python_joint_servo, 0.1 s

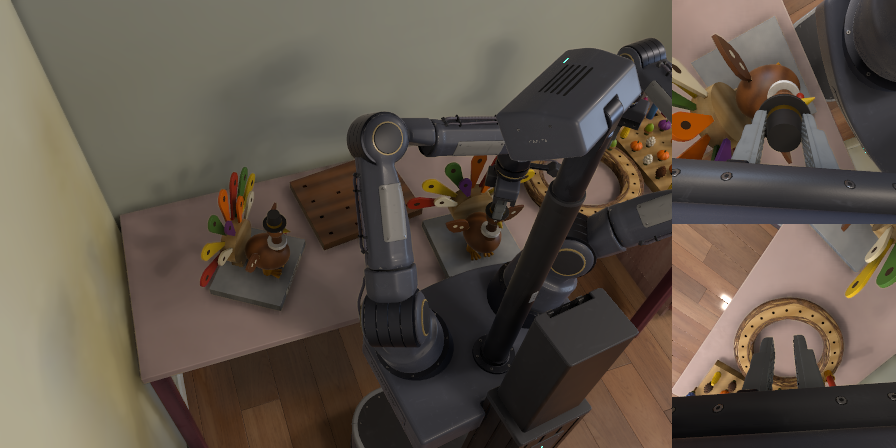R joints -46 -33 -43 106 -43 99 54, 240 -420 326, 0 0 -100, 80 59 0, 18. L joints -32 53 52 95 -44 77 151, 235 -164 225, 0 0 -100, -77 64 0, 33. Torso joints 528. Base. Camera -413 538 1318, 55 -25 -79, -42 -91 0
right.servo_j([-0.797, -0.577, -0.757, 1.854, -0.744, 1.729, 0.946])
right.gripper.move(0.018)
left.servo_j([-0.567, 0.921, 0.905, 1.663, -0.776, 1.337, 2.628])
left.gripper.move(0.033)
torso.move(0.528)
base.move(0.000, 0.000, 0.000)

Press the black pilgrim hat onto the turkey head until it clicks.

right.servo_j([-0.796, -0.576, -0.753, 1.851, -0.742, 1.733, 0.947])
left.servo_j([-0.568, 0.917, 0.901, 1.663, -0.771, 1.337, 2.624])
left.gripper.move(0.000)
torso.move(0.527)
